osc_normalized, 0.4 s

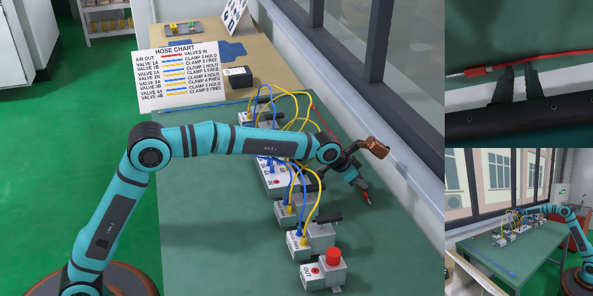R 919 505 18, 56 31 -76, -48 88 0, 17. Base. Camera 939 -778 1001, -31 77 -55, 94 34 -7

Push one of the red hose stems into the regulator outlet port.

[-0.056, -0.032, -0.005, 0.000, 0.000, 0.000, 0.75, 0.000, 0.000, 0.000]
